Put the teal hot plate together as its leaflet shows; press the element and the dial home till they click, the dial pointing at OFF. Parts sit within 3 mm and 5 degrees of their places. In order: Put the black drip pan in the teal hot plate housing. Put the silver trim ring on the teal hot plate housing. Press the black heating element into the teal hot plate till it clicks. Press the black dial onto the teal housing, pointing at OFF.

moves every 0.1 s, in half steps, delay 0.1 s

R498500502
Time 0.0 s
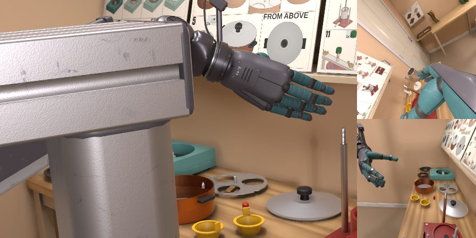C513 R545538472571531563556530423093t515490622i521603619m504605623r487605619l472601598e478523442

hold
Ri501500500r500493502l500498501
Ri502500500m501500500r500464501l501481507
Rm502500500r501442485l504457503
Rm502500500r503438464l509439482
Ri501500500r504461461l509451468
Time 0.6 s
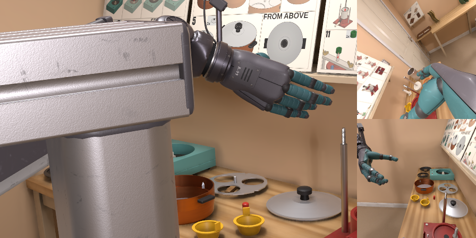C513 R545538472571531564556530423093t515490622i523603619m505605623r487571621l473582605e478523442

Rr503483471
Rr501496487l503492483
Rl502498494
Rr500500498 B502500500
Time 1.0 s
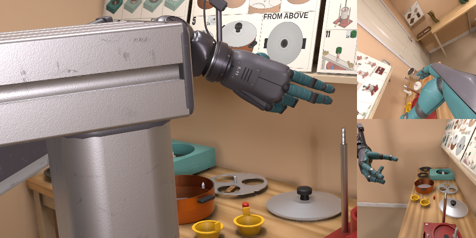C513 R545538472571531564556530423093t515490622i524603619m506605623r491532580l481533574e478523442

Rl501500499 B506502500
Rl501500499 B513503500
B520504500
R497500506 B526506500
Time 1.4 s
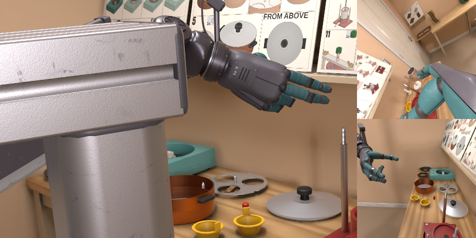C513 R544538474571531564556530423093t515490622i524603619m506605623r491532579l481532571e476523445

B532508500
B538509500
B543510500
B549512500
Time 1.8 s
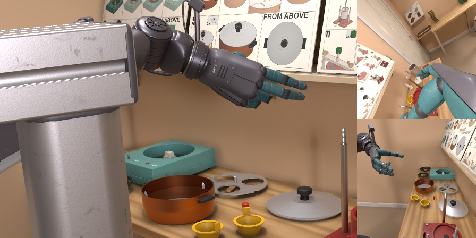C513 R536538486571531564556530423093t515490622i524603619m506605623r491532579l482532571e468523457

B553513500
B558513500
B562514500
B564515500
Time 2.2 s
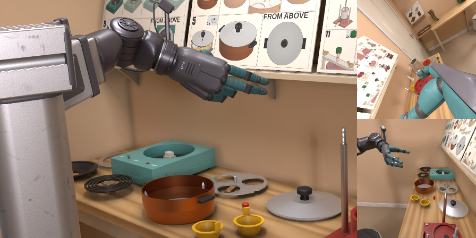C513 R523538505571531564556530423093t515490622i524603619m506605623r491532579l482532571e455523476

B567516500
B569516500
B569516500
B570517500
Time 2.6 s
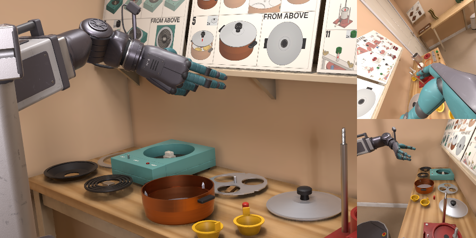C513 R506538530571531564556530423093t515490622i524603619m506605623r491532579l482532571e438523501

B570517500
B571516500
B569516500
B567516500
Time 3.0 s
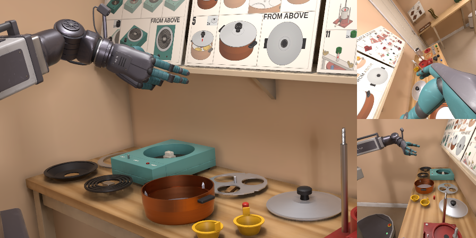C513 R488538556571531564556530423093t515490622i524603619m506605623r491532579l482532571e420523526

B563515501
B561514501
B557513500
B554512500
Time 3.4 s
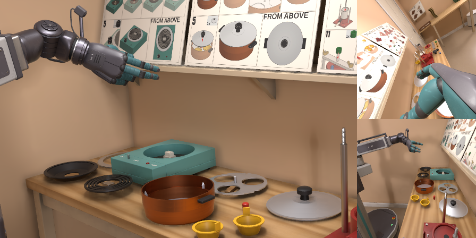C513 R471538580571531564556530423093t515490622i524603619m506605623r491532579l482532571e404523550

B548511500
B543510500
B538509500
B532508500
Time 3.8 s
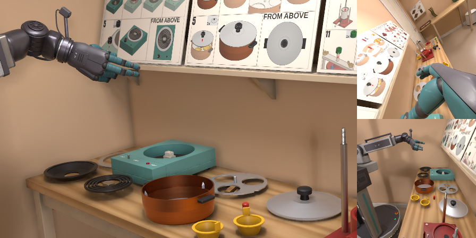C513 R459538599571531564556530423093t515490622i524603619m506605623r491532579l482532571e392523568

B525506500
B520504500
B513503500
B506502500
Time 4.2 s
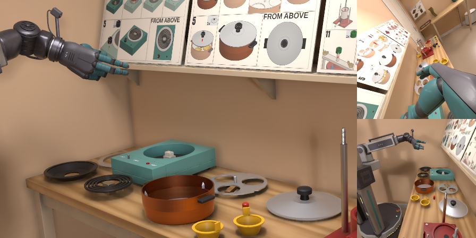C513 R452538609571531564556530423093t515490622i524603619m506605623r491532579l482532571e385523578

hold
hold
hold
hold
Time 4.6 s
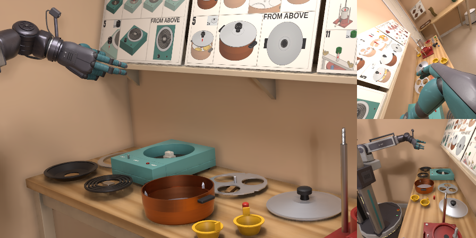C513 R451538609571531564556530423093t515490622i524603619m506605623r491532579l482532571e384523580

R498510516499496492500t500501500m500499500
R498520528500494484500t500504500i500497501m500496500
R497526532501494482500t500508500i500494502m500493500
R498526530501492482500t500510500i500491503m500490500
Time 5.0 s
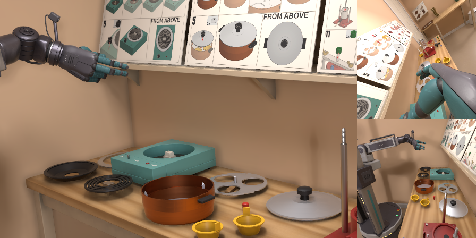C513 R451540612571526565560526424093t515491622i524603619m506604623r491532579l482532571e383527581

R498528530501488482500t500511500i500492502m500489500
R495530532501486482500t500511500i500491502m500489500
R493532533502484484500t500511500i500491501m500489500
R491534533502482484500t500510500i500490501m500489500
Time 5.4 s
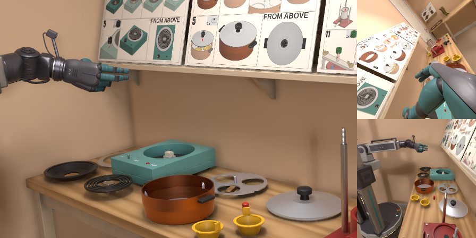C513 R451546619569516571569518429073t515504622i524593622m506591623r491532579l482532571e382537583

R491536533500480484500t500507500i500489500m500489500
R491538533500476484500t500506500i500489500m500489500
R489540533500474486500t500505500i500489500m500488500
R487542530499472490500t500505500i500489500m500493500
